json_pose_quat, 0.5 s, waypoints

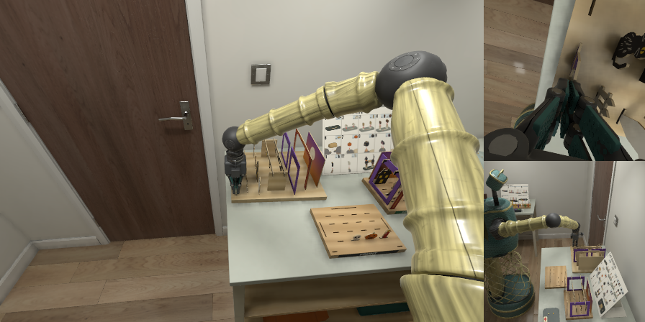R 762 -92 47, -1 0 -100, -12 -99 0, 2. Base. Camera 136 -14 674, 78 -13 -61, -16 -99 0
{"arm": {"position": [0.762, -0.092, 0.047], "rotation": [0.000, 0.998, -0.062, -0.004], "gripper": 0.002}, "base": [0.000, 0.000, 0.000]}

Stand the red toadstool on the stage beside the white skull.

{"arm": {"position": [0.762, -0.093, 0.071], "gripper": 0.000}}
